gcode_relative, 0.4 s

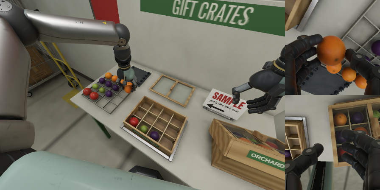R 438 -311 276, -1 0 -100, -26 -97 0, 30, tips 0 -24 144, 23 23 146, 0 23 146, -23 23 146. L 560 193 132, 0 -1 -100, -19 98 -1, 46, tips 0 30 144, 23 -25 146, 0 -34 147, -23 -26 146. Base. Camera 130 14 608, 63 13 -77, 20 -98 0

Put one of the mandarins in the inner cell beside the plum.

T1 G91 G1 X0.3 Y-0.1 Z-0.2 A0.0 B0.0 C0.0 S29.9
T2 G91 G1 X-53.2 Y-73.5 Z0.5 A-0.4 B-0.1 C3.7 S30.8
